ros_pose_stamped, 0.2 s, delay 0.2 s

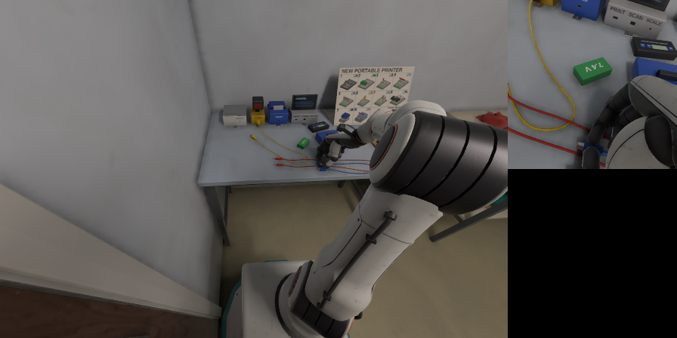R 554 -181 5, -18 34 -92, 98 -5 -21, 0, tips 25 52 154, 27 79 157, 9 61 95, -14 57 85, -30 57 77. Base. Camera 21 151 562, 68 -4 -73, -5 -100 0
pose: {position: {x: 0.5537, y: -0.1813, z: 0.0049}, orientation: {x: -0.722, y: -0.663, z: -0.051, w: 0.191}}
gripper: {position: 0.0000}
thumb: {thumb_x: 0.0249, thumb_y: 0.0523, thumb_z: 0.1537}
index: {index_x: 0.0272, index_y: 0.0786, index_z: 0.1569}
middle: {middle_x: 0.0094, middle_y: 0.0612, middle_z: 0.0955}
ring: {ring_x: -0.0136, ring_y: 0.0575, ring_z: 0.0853}
little: {little_x: -0.0297, little_y: 0.0568, little_z: 0.0771}
base: {forward: 0.0000, left: 0.0000, turn_left: 0.000}

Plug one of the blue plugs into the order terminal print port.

pose: {position: {x: 0.5666, y: -0.1460, z: 0.0311}, orientation: {x: -0.777, y: -0.597, z: -0.068, w: 0.186}}
thumb: {thumb_x: 0.0275, thumb_y: 0.0727, thumb_z: 0.1431}
index: {index_x: 0.0300, index_y: 0.0584, index_z: 0.1444}
middle: {middle_x: 0.0094, middle_y: 0.0623, middle_z: 0.0899}
ring: {ring_x: -0.0146, ring_y: 0.0585, ring_z: 0.0813}
little: {little_x: -0.0301, little_y: 0.0583, little_z: 0.0729}
base: {forward: -0.0002, left: 0.0000, turn_left: 0.000}
